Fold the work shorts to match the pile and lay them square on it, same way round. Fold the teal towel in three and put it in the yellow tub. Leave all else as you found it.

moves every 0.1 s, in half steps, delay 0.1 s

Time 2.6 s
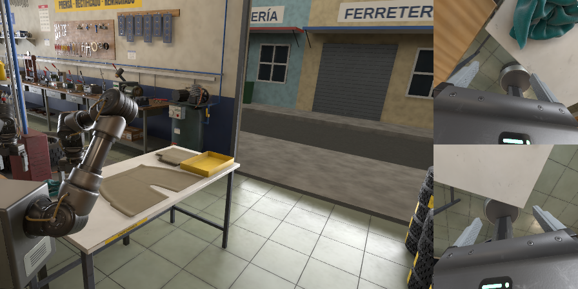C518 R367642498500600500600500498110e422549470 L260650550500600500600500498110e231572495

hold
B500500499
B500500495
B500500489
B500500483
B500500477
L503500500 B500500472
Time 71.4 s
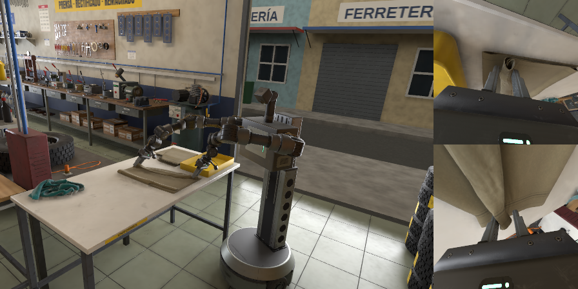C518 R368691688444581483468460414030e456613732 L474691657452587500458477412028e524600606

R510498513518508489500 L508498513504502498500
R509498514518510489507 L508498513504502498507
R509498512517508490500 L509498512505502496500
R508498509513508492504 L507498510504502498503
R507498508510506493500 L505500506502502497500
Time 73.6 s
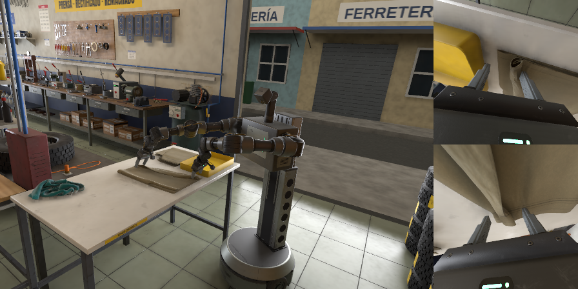C518 R374692690461590516450494414068e461620697 L477689660480587545439525425067e529610583

R524500498509506494500 L507490508526514482500
R527500498509504494506 L505490506526514482510
R529500502508504496500 L505490506525514484500
R532500504506504495500 L506488509522512487513
R536500509505504496500 L507486518516508492500
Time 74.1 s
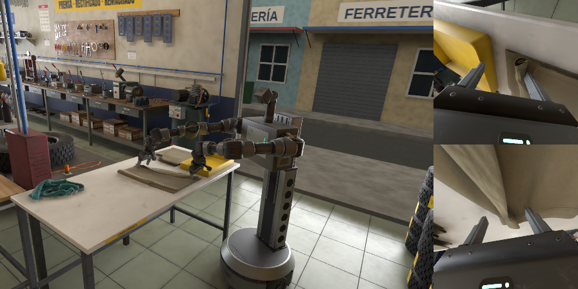C518 R380692690465590524447501415080e461618696 L478686662497577563436548439093e530616581

R540498510 L508488529509504494506
R541496516501500498500 L509492534
R538496519501500498500 L507496538
R538498523 L504498535
R537498520 L503498532
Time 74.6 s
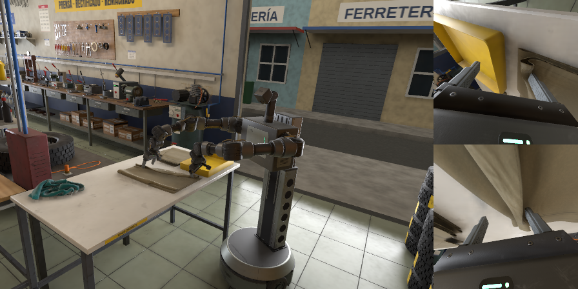C518 R389691693466590527446504416080e457610711 L480684669502574568436553444105e528617585

R538498523 L503498530
R535498526 L504498531
R534500528 L503498530
R534500528 L502500531
R531500526 L500500527
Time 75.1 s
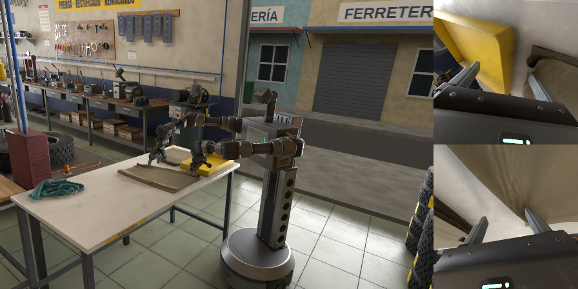C518 R397691699466590527446505416080e456607725 L480684676502574568436553444105e527617589

R526498525e501488536 L499500522
R522500521e502484527 L500500517
R516500519e502490521 L499500512
R508500509 L500500507
hold
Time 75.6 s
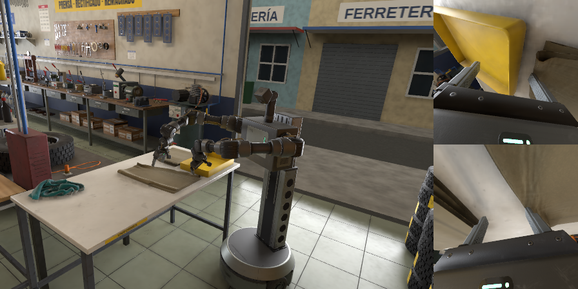C518 R402691705466590527446505416080e456604731 L480684681502574568436553444105e526618593

hold
hold
R495498496 L500496500
R489496492499500502497 L500490500
R481496486497498500500 L500484500499500502500
R476494482496498502500 L500480500496498502500
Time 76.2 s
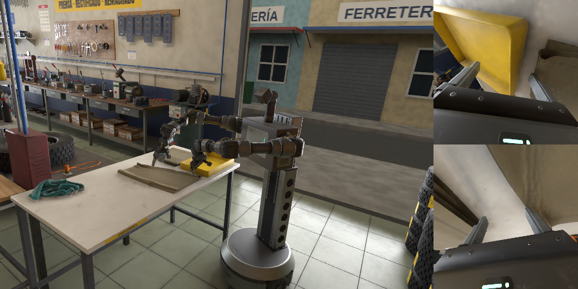C518 R401691704466590526446504416080e456605730 L480683681502574568436553444105e526617593

R473494480 L500480500
R473494480498498503500 L502480501496498502500
R472496481498498503500 L503480500
R470496483496498502497 L501478498498498503500
R472498484496498502500 L500480497498498503500
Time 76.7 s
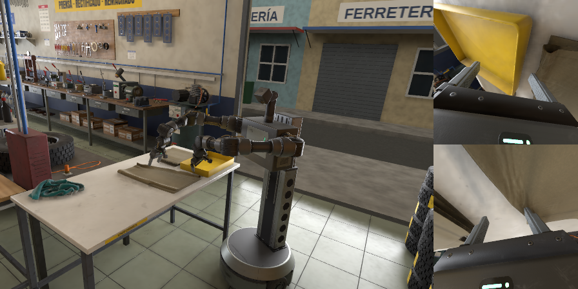C518 R395690699465591523447501415074e456606724 L480678681500575566436550442105e526613592

R471500486 L498480499496498502497
R469500484498498503500 L498480499496498502500
R466500485 L498480499495498504500
R466500485 L498482496495498504500
R468502486500498503497 L498482493495498504500
